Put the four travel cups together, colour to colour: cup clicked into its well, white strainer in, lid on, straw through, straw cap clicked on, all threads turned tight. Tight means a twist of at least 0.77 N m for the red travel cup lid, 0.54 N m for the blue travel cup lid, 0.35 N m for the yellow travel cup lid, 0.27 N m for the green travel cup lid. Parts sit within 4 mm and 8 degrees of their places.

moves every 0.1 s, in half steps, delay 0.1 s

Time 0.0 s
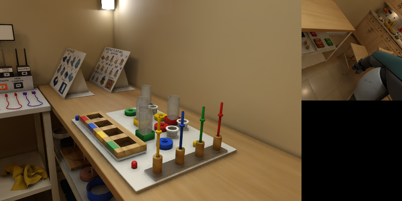C517 R391552344500600501582500443096t515488623i521606624m504606625e400421333

hold
B504500500
B515500500
B529500500
B543500500
B554500500
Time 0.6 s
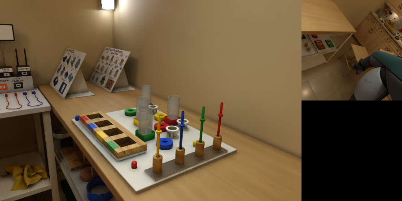C517 R400552350500600501582500443096t515488623i521606624m504606625e409421339

B560500500
B562500500
B560500500
B554500500
B544500500
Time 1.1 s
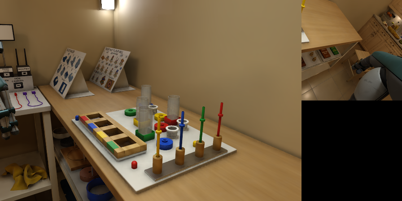C517 R426552367500600500582500443096t515488623i521606624m504606625e435421356

B532500500
B517500500
hold
hold
hold
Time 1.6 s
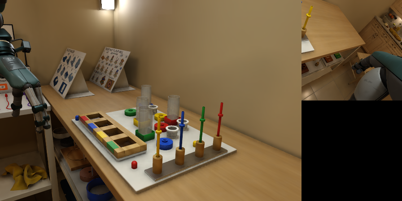C517 R433552372500600501582500443096t515488623i521606624m504606625e442421361

hold
hold
hold
hold
hold
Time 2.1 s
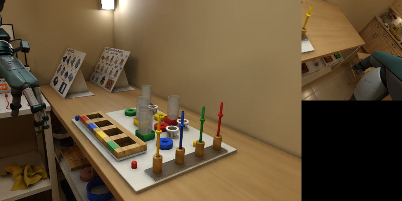C517 R433552372500600501582500443096t515488623i521606624m504606625e442421361

R500508500e500508500
R500522500e500522500
R500534500e500534500
R500544500e502546499
R500550500e504552499
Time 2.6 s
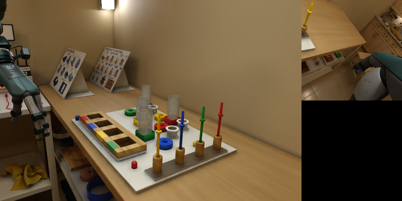C517 R433558372500600501582500443096t515488623i521606624m504606625e442428361

R500546500e502548499
R500542500e500542500
R500544500e500544500
R500544500e500544500
R500542500e500542500
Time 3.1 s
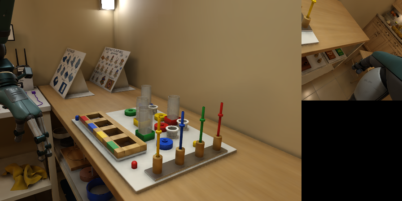C517 R433570372500600501582500443096t515488623i521606624m504606625e442440360

R500540500e500540500
R500540500e500538500
R500540500e500540500
R500538500e500538500
R500536500e500536500
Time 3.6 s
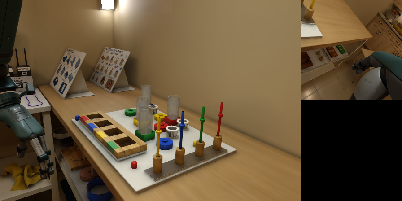C517 R433581372500600501582500443096t515488623i521606624m504606625e442451360

R500534500e498534501
R500528500e497526503
R500516500
R500504500
hold
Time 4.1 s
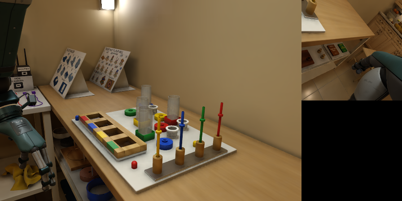C517 R433586372500600500582500443096t515488623i521606624m504606625e442456361

hold
hold
R519492506500494500500t500502501i500498501m500498500
R542484511500488500500t500512501i500488501m500488500
R570474521502482499500t500511501m500488500
R591466533502476499500t500513500i500488500m500488500
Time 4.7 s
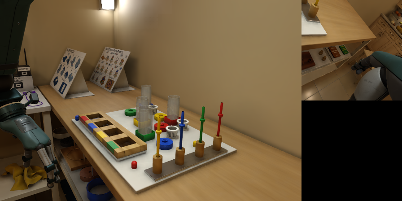C517 R438584373500600501585500447088t515495624i521597626m504599625e444449368

R599462544502472499500t500502500i500501500m500499500
R598462553502472499500t500514501i500492501m500495500
R594462561501474497500t500504500i500496500m500495500
R591462569503474497500i500498500m500495500
R588464574502476499500i500499499m500497500
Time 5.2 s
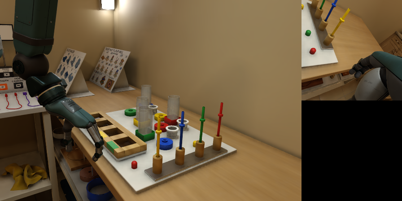C517 R463575386501600502595500469065t515508625i521587626m504589625e444433389

R584464579502476499500t501515499i500491500m500495500
R578464586502476499500t499500500i500498500m500499500
R571466592502476499500t500497500
R564468597502478499500
R559468600502478499500
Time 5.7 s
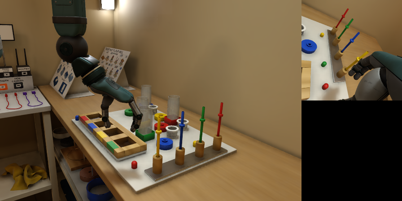C517 R483566407500600504600500491063t515509625i521586626m504587625e440425406

R554468602502478499500
R549468606502478499500
R543468610502478499500
R538470612502480499500
R531472612502480499500
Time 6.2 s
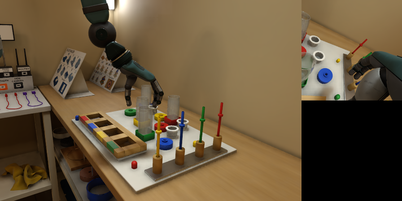C517 R496557434499600505599500511065t515507624i521586626m504587625e437422420

R527476611502480499500
R520496609502482499500
R514520599502484499500
R507540565502490499500
R503544528
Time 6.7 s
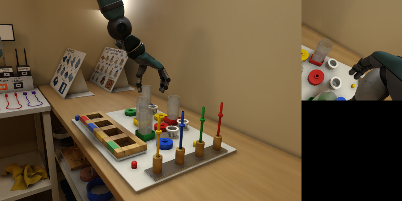C517 R501557460498600506596500527065t515507624i521586626m504587625e437427432

R498528507
R498510501
hold
hold
R488508489503504501500
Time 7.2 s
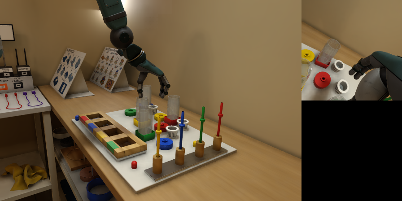C517 R501562462498600507596500528065t515507624i521586626m504587625e439430433

R476520479504508501500
R470542474504508501500
R473556477504508501500
R483556487
R494540494
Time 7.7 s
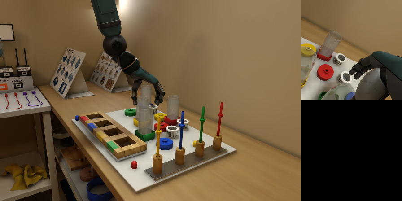C517 R495571457498599510598500521065t515507624i521586626m504587625e443436433

R499522498
hold
hold
hold
Rt500505500i500497500m500495500
hold
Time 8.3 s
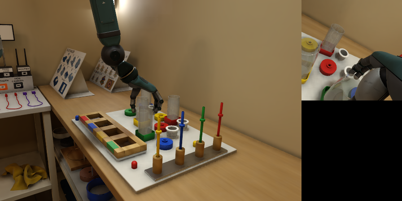C517 R495575457498599510598500521065t515507624i521586626m504587625e445438433

Ri500497500m500495500
Rt500504500i500496500m500495500
Rt500504500m500495500
Rt500504500i500496500m500495500
Rt500504500i500495500m500495500
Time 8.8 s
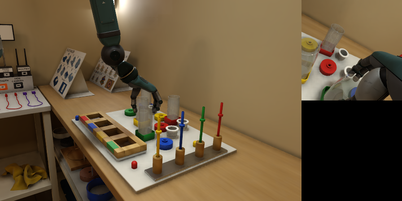C517 R495575457498599510598500521051t516514624i521581626m504579625e445438433

Rt500504500i500494500m500499500
Rt500499500i500494500
Rt499500500i500498500m500499500
Rt500505499i500497499m500497499
Rt500507499
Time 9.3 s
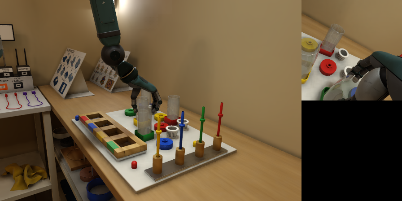C517 R495575457498599510598500521048t515513625i521576626m504577626e445438433

R500500500498496501500i500497499
R500500500493492498500
R499500503489484498500
R499502503486478496500
R499502503485478494500
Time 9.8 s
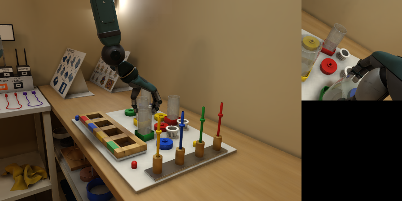C517 R495575457499600504596500529046t515515624i521576625m504577625e444438434

R499500503488482496500
R499492503493488498500
R501476502496494499500
R494456489500500500500
R483440470502506499500
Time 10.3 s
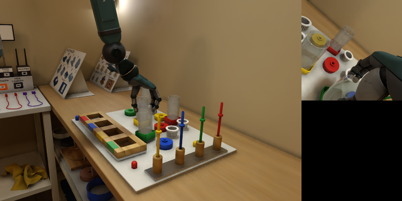C517 R495572457501600496592500540046t515515624i521576625m504577625e442434433

R469444447503512501500
R457466428503516501500
R449486418503520501500
R445494417503520501500
R452496432503518501500
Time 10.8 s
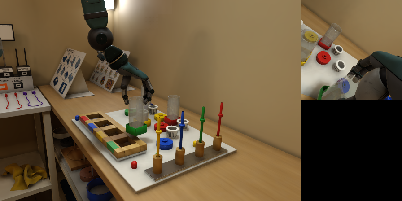C517 R485562441501600499596500528046t515515624i521576625m504577625e437424423

R464498451503512501500
R480500471501508502500
R491500486
hold
Rt501505500
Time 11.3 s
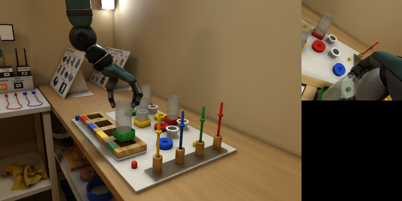C517 R478562432500600500598500519046t515515624i521576625m504577625e436422420

hold
R502506499502502499500
R504518501506508498500
R505528503506508500500
R503530501
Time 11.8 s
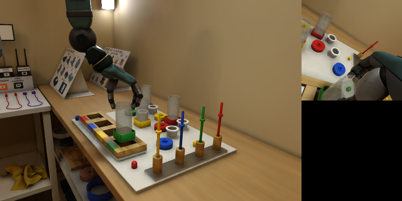C517 R479564432500600503599499516047t516515624i521576625m504577625e439425420

R500530500502502499500
R498530501
R500524500
R500512500
hold
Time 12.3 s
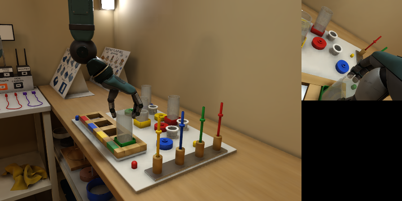C517 R479571433500600504599499515047t516515624i521576625m504577625e443431421

hold
Rt501516498i499490499m500494499
R500502500t502531492i499480496m500489497
R500510500t504545483i499471491m500483495
R499520498t504545483i499470490
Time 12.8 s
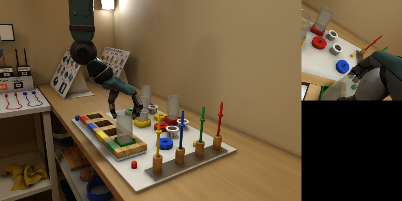C517 R479572433501600504599499515043t516518624i521575625m504576625e444432421

R497526499t504545483i499469490m501482495
R499530498
R499534498
R499534496
R497534499
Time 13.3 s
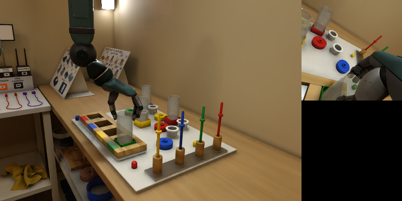C517 R479573433502600504599497515042t518518624i521574625m504575624e445433421

hold
hold
R497522497
R497512497
R497502497
R497494497
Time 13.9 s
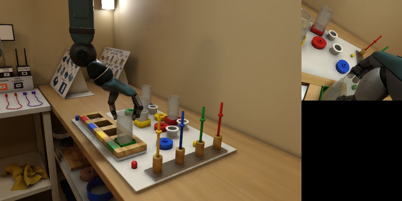C517 R479572433501600504599498515042t518517624i521574625m504575625e444432421

hold
R497496497
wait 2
Rt500524494i499484496m500491498
Rt499500500i500499500m500499500
Rt500498500i500502500m500502500
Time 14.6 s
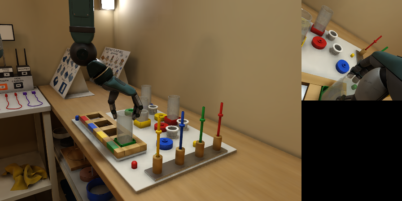C517 R479572433501600504599498515044t518517625i522575625m504576625e444432421

Rt500496500i500504500m500504500
Rt499489499i500509500m500510500
Rt498487499i499514499m500514499
Rt498492500i499510500m500508500
Rt498498500i500502500m500501500
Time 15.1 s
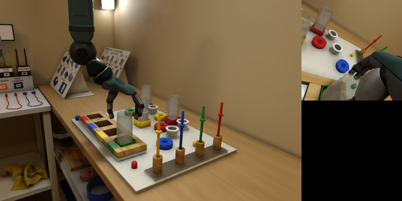C517 R479572432501600504599499515070t516504624i521589625m504590625e443431421

R500490500t499502500
R500472500
R507458515500498500500i500499500
R519454538503494501500
R531464566503490501500
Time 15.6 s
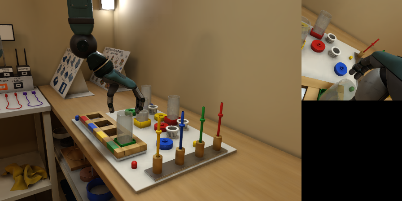C517 R480564436500600504599499517067t515506624i521587625m504587625e438425422

R536482587503486501500
R536496602503484501500
R534502607504484501500
R526504607504484501500
R520502609504486501500
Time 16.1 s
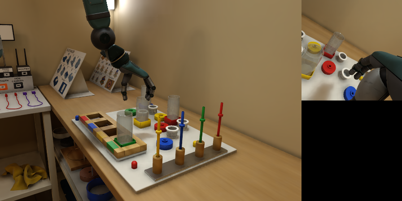C517 R489562460498600507595500530066t516506624i521587625m504587625e436427433

R514502609505486503500
R511500608504486501500
R506502593504488501500
R500500570503492501500
R497500541503494501500
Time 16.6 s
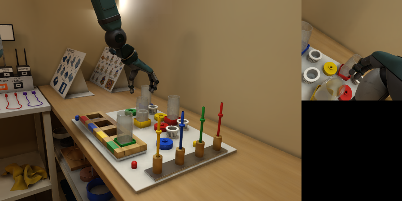C517 R491563485496599509592500540066t516506624i521587625m504587625e435432444

R498500518
R499500504
hold
R500500500500500500500
R500506500
R502518499499498498500
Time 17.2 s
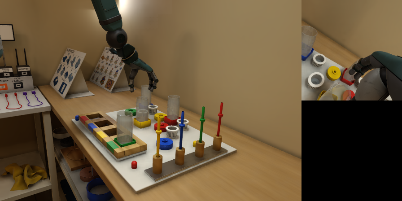C517 R491563487496599509591500541066t515506624i521587625m504587625e435433446

R504534499497498499500
R502550499
R503548501
R500538500
R500522500
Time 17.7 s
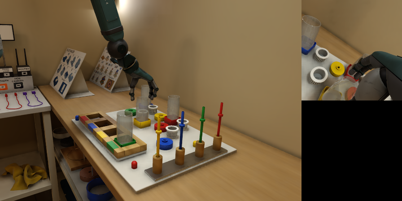C517 R491573487496600508591500542066t515506624i521587625m504587625e439441448

hold
hold
hold
Rt500506500i500495500m500495500
hold
Rt500506500i500495500m500495500
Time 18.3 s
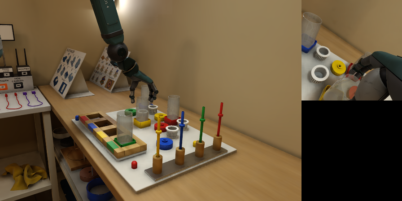C517 R491575487496600509591500542059t516510624i521583625m504584626e439442448

Rt500505500i500495500m500495500
Rt499505500i500495500m500495500
Ri500495500m500495500
Rt500504500i500495500m500495500
Rt500499500i500495500m500499500
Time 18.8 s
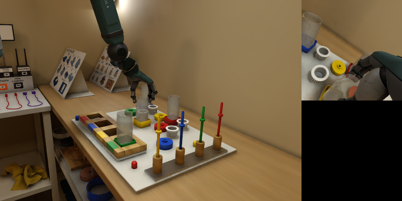C517 R491575487496600509591500542047t515515624i521576625m504577626e439442448

Rt500502500i500499500m500499499
Rt500505500i500499500
R500500500497496499500m500499500
R500502500495490497500t500506500i500498500m500498500
R499502503492484494500i499497500m500497500
R499502503487480494500
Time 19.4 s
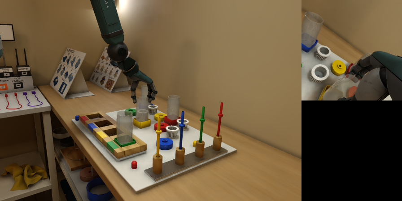C517 R491575487497600506589500546046t515516624i521577626m504578625e439442449

R499502503487480494500
R499502503489482493500
R498492501494488496500
R498476501
R492456488500500500500
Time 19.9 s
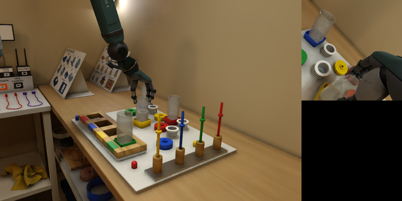C517 R491574487502600497581500558046t515516625i521576626m504577626e438440449

R480440465500504500500
R465444440503508501500
R452468421503512501500
R445490413503514501500
R440498410501516502500
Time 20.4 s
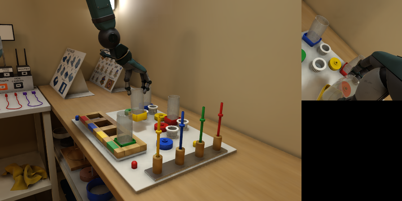C517 R483563474502600498585499553046t515516625i521576626m504577626e433427440

R436498412501516504500
R436496416501514502500
R445498430501512502500
R458498451501510502500
R475500470
